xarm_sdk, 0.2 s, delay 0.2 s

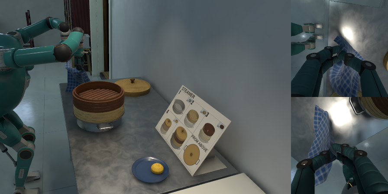R 475 -108 242, 1 0 -100, -50 -86 -1, 0, tips 0 -16 143, 12 -8 143, -12 -5 144. L 408 130 238, 0 0 -100, 100 7 0, 0, tips 0 7 144, 12 -4 146, -12 -3 146. Base. Camera 304 -1670 764, 35 84 -42, 93 -36 6
right.set_servo_cartesian([474.7, -108.1, 241.8, -179.7, -0.3, -30.3])
right.set_gripper_position(0)
right.move_thumb(0.0, -15.7, 142.9)
right.move_index(11.5, -7.6, 142.8)
right.move_middle(-11.5, -5.3, 144.0)
left.set_servo_cartesian([408.3, 130.4, 238.2, 179.9, 0.3, 94.0])
left.set_gripper_position(0)
left.move_thumb(0.0, 6.6, 143.7)
left.move_index(11.5, -4.2, 146.4)
left.move_middle(-11.5, -2.7, 145.7)
base.move(0.0, 0.0, 0.0)

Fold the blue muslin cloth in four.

right.set_servo_cartesian([415.2, -116.0, 306.1, -179.9, 0.2, -60.3])
right.move_thumb(0.0, 3.7, 133.4)
right.move_index(11.5, -19.6, 135.0)
right.move_middle(-11.5, -19.7, 135.1)
left.set_servo_cartesian([378.9, 142.1, 302.4, 180.3, 0.0, 93.0])
left.set_gripper_position(2)
left.move_thumb(0.0, -16.2, 130.5)
left.move_index(11.5, 17.4, 134.3)
left.move_middle(-11.5, 16.7, 134.4)
